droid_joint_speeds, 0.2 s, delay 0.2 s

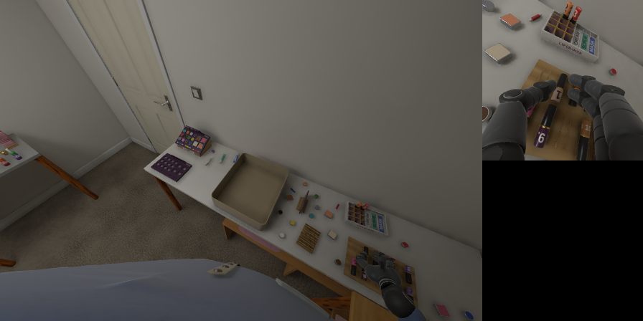R joints 27 78 -103 120 47 -43 136, 473 -522 74, 73 -15 -67, 8 -95 31, 20, tips 0 -22 177, 15 20 178, -15 21 179. Torso joints 936. Base. Camera 126 15 968, 61 22 -76, 33 -95 -1

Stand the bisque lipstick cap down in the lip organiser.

[-0.01, -0.01, 0.00, -0.04, 0.00, 0.03, 0.04, 0.87, 0.000, 0.000, 0.000, 0.000, 0.000, 0.000, 0.000, 0.000, 0.000, 0.000, 0.000, 0.000, 0.00]
